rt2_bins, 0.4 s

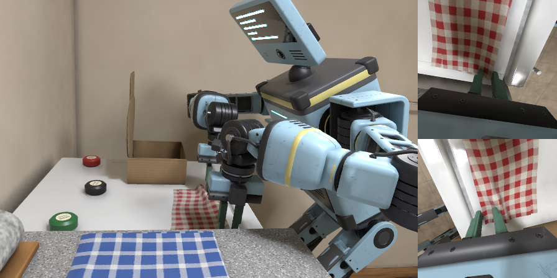R 396 121 873, 4 14 -99, 100 -5 4, 24. L 404 335 872, 5 0 -100, -100 6 -5, 20. Base. Camera 576 923 1225, -18 -95 -25, -98 16 9

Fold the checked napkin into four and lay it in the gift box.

0 128 128 133 128 128 128 197 127 128 133 128 128 128 197 128 128 128
